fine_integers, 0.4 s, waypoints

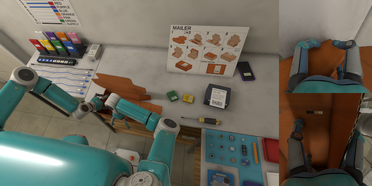R 359 -43 774, -3 0 -100, -67 74 2, 126, tips 0 -74 123, 73 0 123, 0 73 123, -73 0 123. L 456 100 791, 70 -17 -70, 57 73 39, 54, tips 0 31 122, 26 0 121, 0 -37 123, -31 0 122. Base. Camera 93 -316 1653, 44 20 -87, 20 -97 -13
35869,-4333,77387,11250,-28993,-201,12610,0,-7362,12300,7312,0,12295,0,7264,12283,-7308,0,12263,45614,9969,79078,9275,21577,1689,5418,0,3062,12183,2600,0,12127,0,-3695,12268,-3063,0,12190,0,0,0

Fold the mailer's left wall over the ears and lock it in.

36334,-4723,76068,11130,-28641,-434,12610,0,-7156,12391,7279,0,12248,0,7273,12275,-7214,0,12294,45424,9602,77924,9087,21498,1951,5525,0,3495,12350,3555,0,12289,0,-3366,12296,-3545,0,12319,7,0,0
